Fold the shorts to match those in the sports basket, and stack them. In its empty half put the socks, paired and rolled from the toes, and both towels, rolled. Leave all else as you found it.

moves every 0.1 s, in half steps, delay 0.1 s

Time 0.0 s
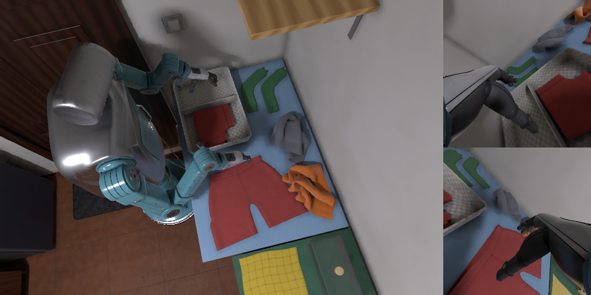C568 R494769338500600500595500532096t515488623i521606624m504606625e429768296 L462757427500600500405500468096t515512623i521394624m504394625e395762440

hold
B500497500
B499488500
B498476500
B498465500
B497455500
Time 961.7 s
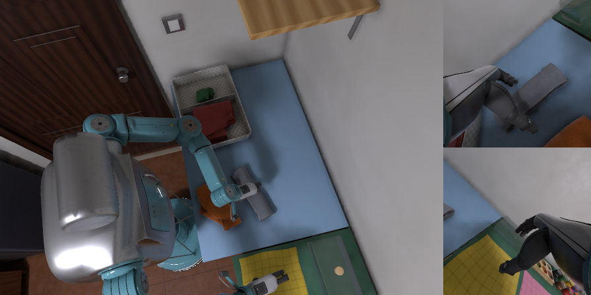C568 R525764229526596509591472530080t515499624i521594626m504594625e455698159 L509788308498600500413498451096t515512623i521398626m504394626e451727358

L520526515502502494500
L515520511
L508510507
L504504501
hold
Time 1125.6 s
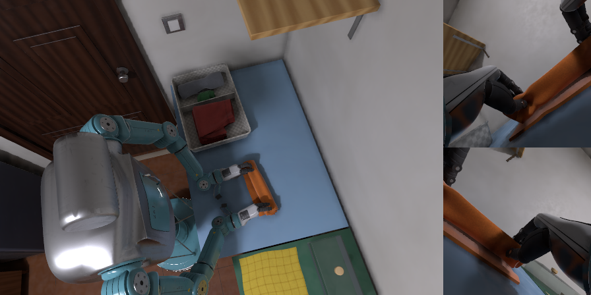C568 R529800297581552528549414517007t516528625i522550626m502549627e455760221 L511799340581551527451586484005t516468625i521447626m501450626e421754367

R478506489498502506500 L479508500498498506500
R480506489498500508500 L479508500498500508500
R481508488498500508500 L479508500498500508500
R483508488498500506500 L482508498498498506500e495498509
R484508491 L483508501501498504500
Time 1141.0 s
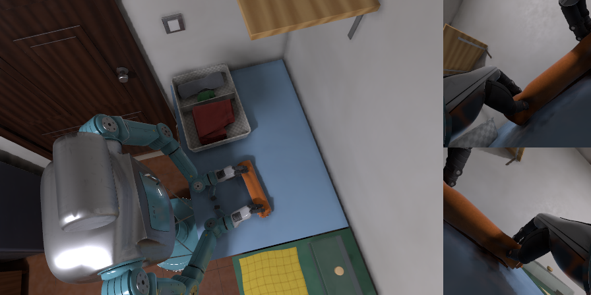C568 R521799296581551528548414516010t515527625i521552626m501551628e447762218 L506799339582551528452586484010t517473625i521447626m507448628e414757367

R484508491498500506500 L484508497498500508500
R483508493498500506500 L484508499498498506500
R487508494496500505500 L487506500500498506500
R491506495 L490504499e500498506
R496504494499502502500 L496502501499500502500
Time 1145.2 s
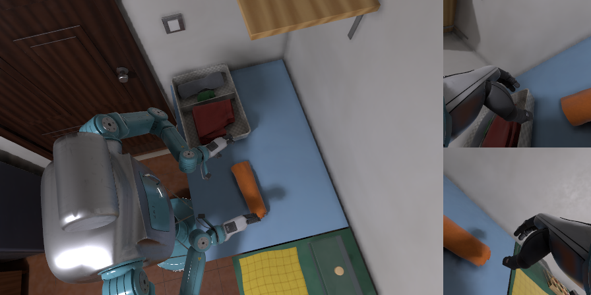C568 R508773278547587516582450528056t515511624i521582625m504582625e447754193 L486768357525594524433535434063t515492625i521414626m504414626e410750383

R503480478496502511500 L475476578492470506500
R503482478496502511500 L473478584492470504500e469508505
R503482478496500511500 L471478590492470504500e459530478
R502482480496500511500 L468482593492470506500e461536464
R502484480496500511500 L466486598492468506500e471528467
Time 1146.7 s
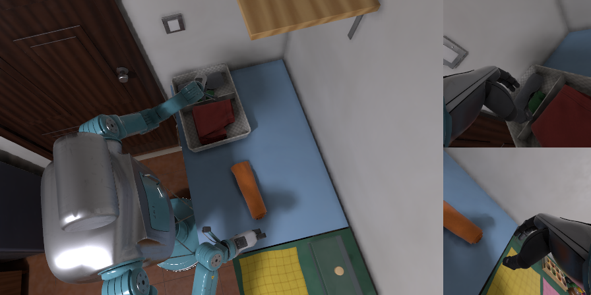C568 R508764263520598507592479532056t515511624i521582625m504582625e458742183 L462760427500599513499513401063t515492625i521414626m504414626e400753384

R505498485498500506500 L481524591503476499500e501482523
R504500487498500508500 L483528587503478499500
R504498489498500508500 L484532581501478498500
R503500490498500508500 L487544574500482500500
R503500490498500506500 L486552565502488501500
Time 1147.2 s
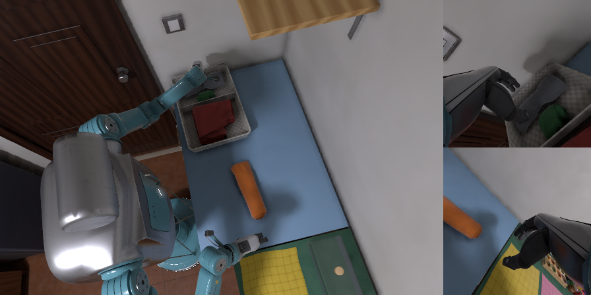C568 R509763259513599505594486532056t515511624i521582625m504582625e459739181 L456768453497599512522513403063t515492625i521414626m504414626e402748390

R504500493498502506500 L488550551503494499500
R504500495 L492542533503496499500
R501500498499500502500 L497526516
L501510504
hold
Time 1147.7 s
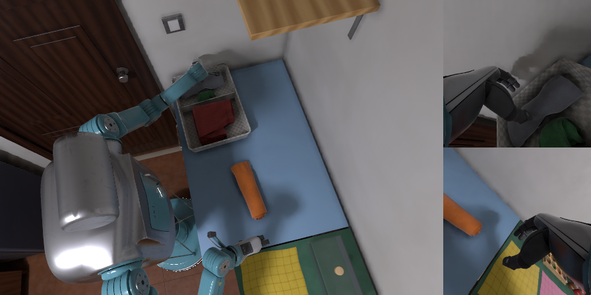C568 R510763257510599504594490532056t515511624i521582625m504582625e460738180 L454778462496599513527514405063t515492625i521414626m504414626e403747390

hold
L499510502t500499500m500501500
L500522506t500495500i500503500m500502500
L498534508t500499500i500501500m500501500
L497540510t500495500i500503500m500502500
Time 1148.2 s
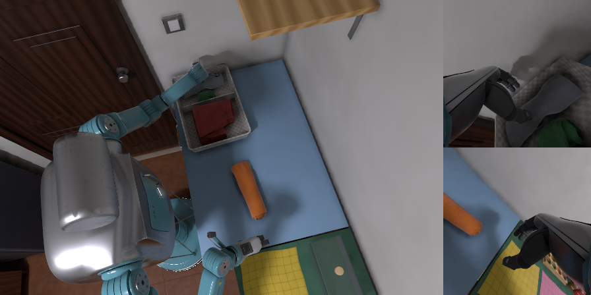C568 R510763257510599504594490532056t515511624i521582625m504582625e460738180 L454780463496599513526514405062t515491625i521414626m504415626e403747390

L498546508t500502500i500499500m500500499
L498546508
L498546506i500499500m500499500
L499544504
L499538502
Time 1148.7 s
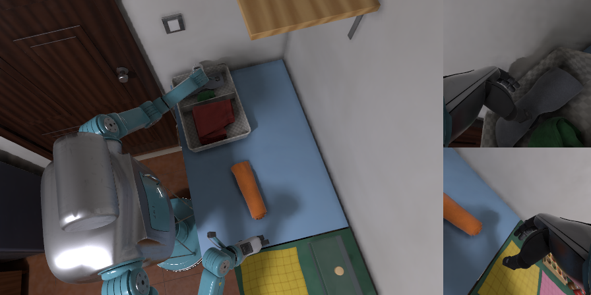C568 R510763257510599504594490532056t515511624i521582625m504582625e460738180 L453793465496599513526514405061t515491625i521415626m504415625e404748389

L500526500
L500514500
hold
hold
hold
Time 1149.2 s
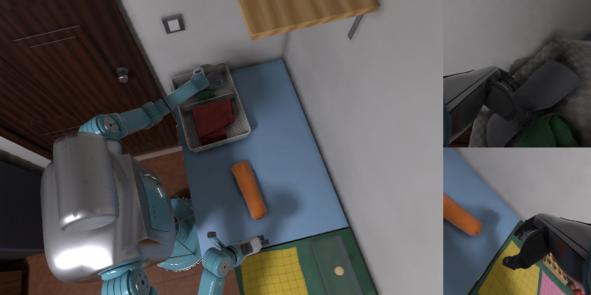C568 R510763257510599504594490532056t515511624i521582625m504582625e460738180 L453798465496599513526514405061t515491625i521415626m504415626e404749388

L500502500
L500506500
L502510501
L502512501
L500512500
L500512500
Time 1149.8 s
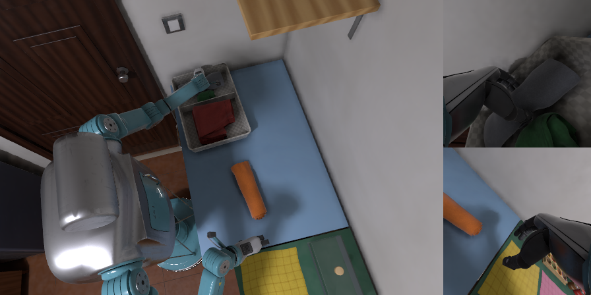C568 R510763257510599504594490532056t515511624i521582625m504582625e460738180 L453800465496599513526514405061t515491625i521415626m504415626e405749388

L500512500
L500512500
L500512500
L500512500
L500512500
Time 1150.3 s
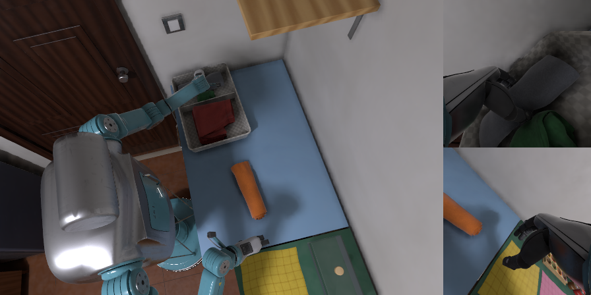C568 R510763257510599504594490532056t515511624i521582625m504582625e460738180 L453803465496599513526514405061t515491625i521415626m504415626e406749388

L500512500
L500510500
hold
hold
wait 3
L499502502498498499500t501499500i500501500m500502500
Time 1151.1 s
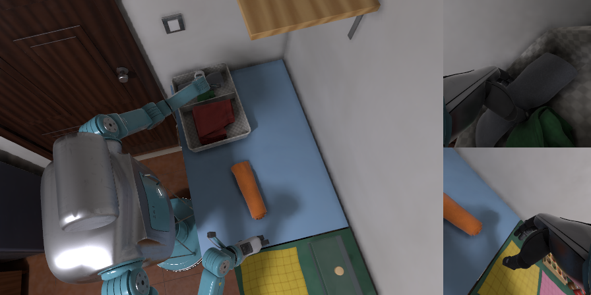C568 R510763257510599504594490532056t515511624i521582625m504582625e460738180 L453805465497599513526514404061t515491625i521415626m504415626e406748387

L497502503494498498500t500496500i500504500m500505500
L497502503494500500500m500505500
L499502504494500500500i500504500m500505500
L499500502492500498500t500496500i500505500m500505500
L499500502492500498500i500505500m500505500
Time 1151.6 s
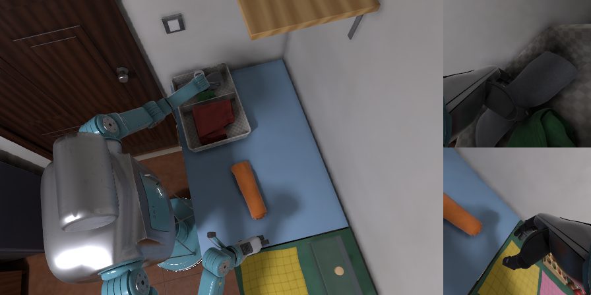C568 R510763257510599504594490532056t515511624i521582625m504582625e460738180 L453806466498600507527508404052t515488625i521420626m504421626e407747389

Lt500496500i500505500m500506500
Lt500496500i500506500m500506500
Lt500496500i500506500m500506500
Lt500495500i500506500m500506500
Lt500495500i500506500m500506500
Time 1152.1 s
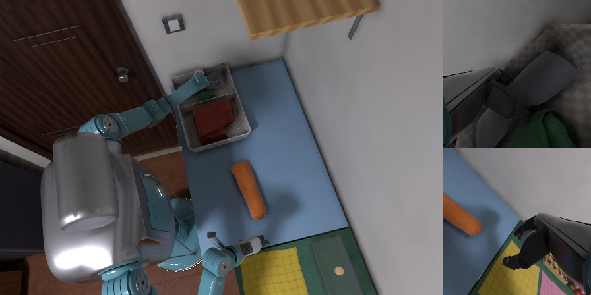C568 R510763257510599504594490532056t515511624i521582625m504582625e460738180 L453806466498600505527506404038t515483625i521428626m504430626e408747389

Lt500494500i500507500m500506500
Lt500494500i500507500m500506500
Lt500493499i500507499m500506499
Lt500493499i500507499m500507499
Lt500493499i500507499m500506499
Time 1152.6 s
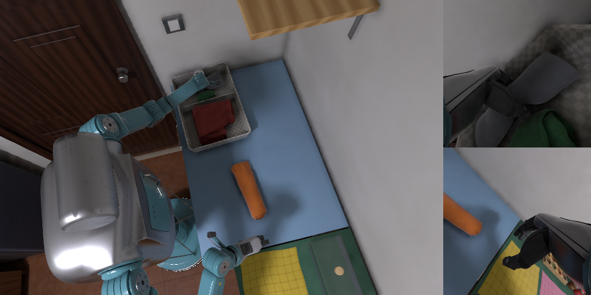C568 R510763257510599504594490532056t515511624i521582625m504582625e460738180 L453805466498600506527506404023t515476625i521437625m504438626e408747389

Li500505500m500506500
Lt500495500i500505500m500506500
Lt500494500i500506500m500506500
Lt500499500i500507500m500507499
Li500508499m500508498
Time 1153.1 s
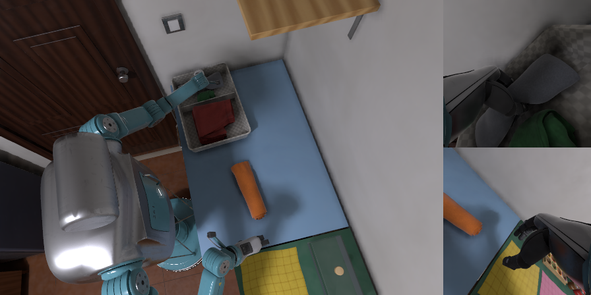C568 R510763257510599504594490532056t515511624i521582625m504582625e460738180 L453805466498600506527506404017t515474625i521442626m504443627e408747389

L500502500i500509498m500508498
Li500509498m501508499
hold
Lt501485497i499507497m501504497
Lt502474494i498512495m500507496
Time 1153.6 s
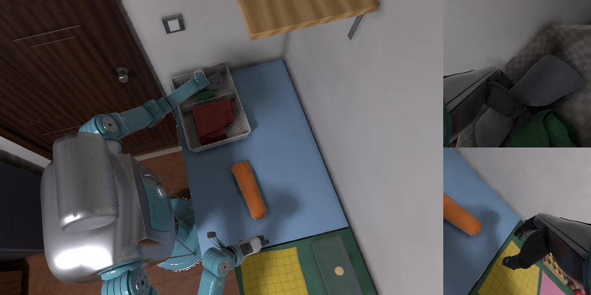C568 R510763257510599504594490532056t515511624i521582625m504582625e460738180 L453805466498600506527506404015t514479625i522449626m504449627e408747389

Lt503465489i497517492m501510494
Li497518492
Lm501511494
Lt503469489
hold
Lt503468489i497518491m499512494
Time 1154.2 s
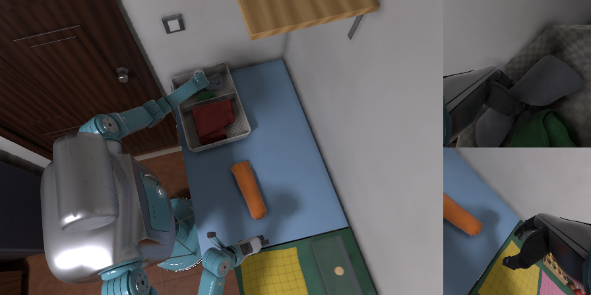C568 R510763257510599504594490532056t515511624i521582625m504582625e460738180 L453805466498600506527506404009t515473625i522450625m505449626e408747389

hold
L500496500
L500484500i498519491
L501470498
L501456496499500497500
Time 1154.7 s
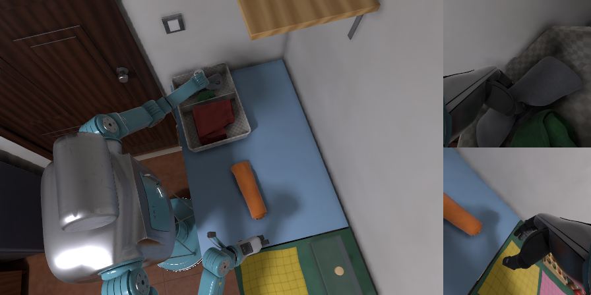C568 R510763257510599504594490532056t515511624i521582625m504582625e460738180 L453803466498600505527506404008t514473625i521450625m501450626e407747389

L501450496t504467489e484498510
L501448498
L501450496
L501452496m503511495
L501450496
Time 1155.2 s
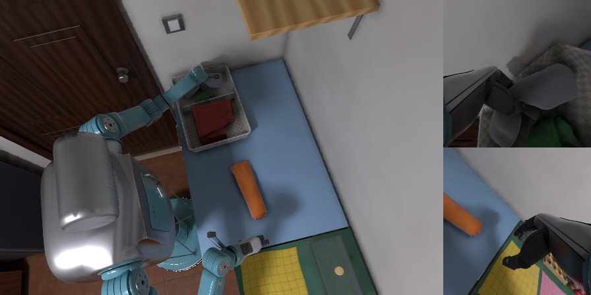C568 R510763257510599504594490532056t515511624i521582625m504582625e460738180 L453790465499600505527505404008t514473625i521450626m501450626e404747391

L501450496500502500500m504512494
L501450496
L499450496
L501450496
L501450496
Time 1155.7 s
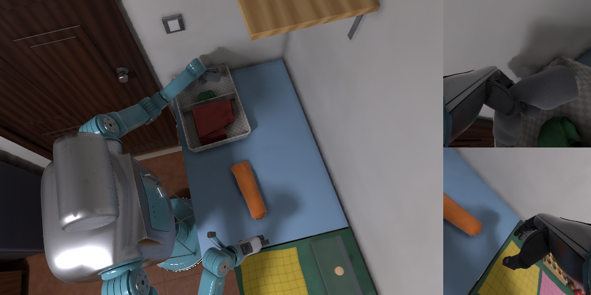C568 R510763257510599504594490532056t515511624i521582625m504582625e460738180 L453779464499600505526505404008t514473625i521450626m502450626e403745392

L499450496499502502500
L499450496
L499458496
L499468496
L501482498
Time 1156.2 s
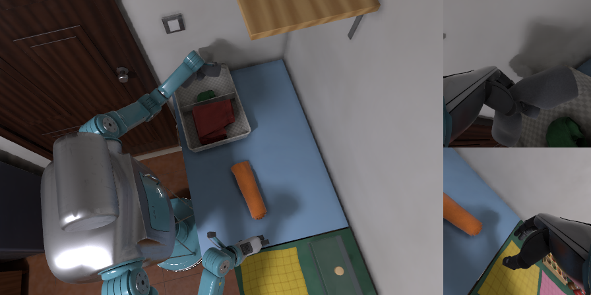C568 R510763257510599504594490532056t515511624i521582625m504582625e460738180 L453766463499600505525505403008t514473625i521450626m502450626e404743395

L500492500
hold
hold
hold
hold
